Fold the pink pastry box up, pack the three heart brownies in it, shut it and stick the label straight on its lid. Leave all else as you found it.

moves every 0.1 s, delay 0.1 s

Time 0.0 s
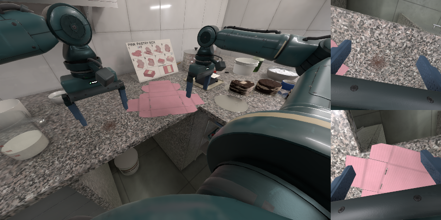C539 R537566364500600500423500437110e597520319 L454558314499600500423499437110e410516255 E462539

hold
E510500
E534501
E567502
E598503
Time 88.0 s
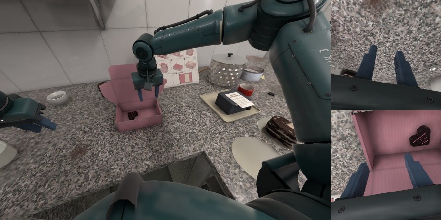C543 R484576353492598520407500463065e557504318 L404573305490594533404500472031e368534226 E485542

R555501503500506499500
R554500507500505500500
R552500514499505500500
R551500520499506499500e536515492
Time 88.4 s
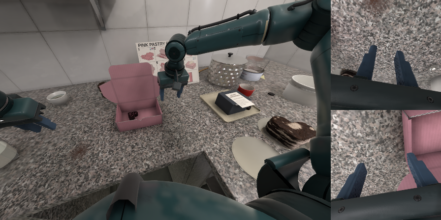C543 R511576355493598520404499472069e583506313 L404573305490594533404500472031e368534226 E485542

R549501524500506499500
R548501527500505499500e527518494
R547500528500505500500e523519495
R547500529500506500500
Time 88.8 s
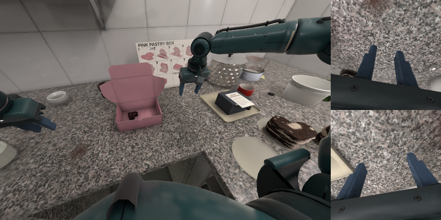C543 R530576365495598520402500479069e593512311 L404573305490594533404500472031e368534226 E485542

R547500528500506499500
R546500528500505499500
R547500528501505500500
R548500528501505500500e505505498
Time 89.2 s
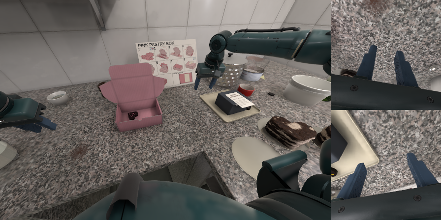C543 R551576378497598520401500487069e600518309 L404573305490594533404500472031e368534226 E485542

R547500528500506500500e499502501
R546499528500505499500
R546500528500504499500
R545502527
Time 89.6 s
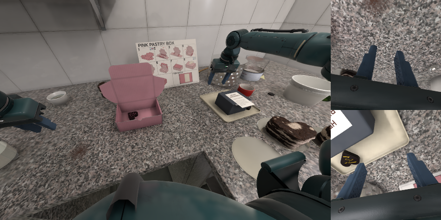C543 R572576390499598520400500495069e600521309 L404573305490594533404500472031e368534226 E485542

R539513523501501500500
R530522519
R517517511
hold
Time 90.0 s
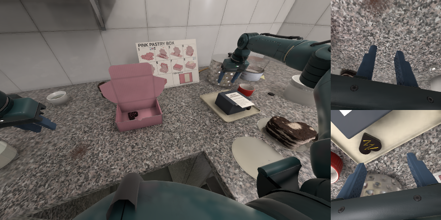C543 R589581401499598520400499497069e595527314 L404573305490594533404500472031e368534226 E485542

hold
hold
R509516503500497500500
R517532505500494500500
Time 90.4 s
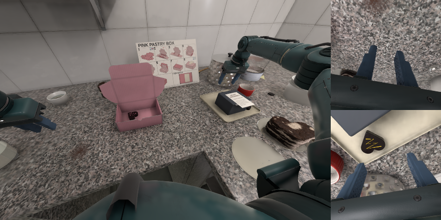C543 R591583402499598521400500496069e595529316 L404573305490594533404500472031e368534226 E485542

R516540504500495500500
R510537503500497500497e494517505
R505528501500498500496
R502518500
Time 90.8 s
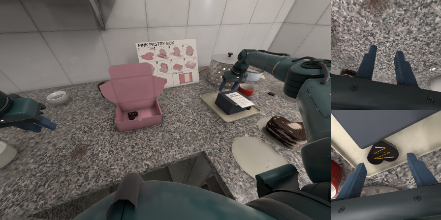C543 R597600403498598520401500490065e592537318 L404573305490594533404500472031e368534226 E485542

R501508500500500500497
R500502500
R499500500500500500497
hold
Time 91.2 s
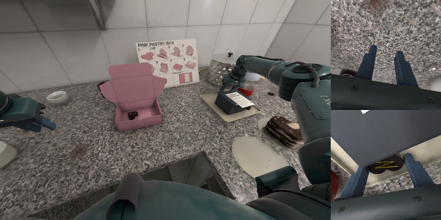C543 R597603403497598520401500490062e592538318 L404573305490594533404500472031e368534226 E485542

R500500500500500500497
hold
hold
hold
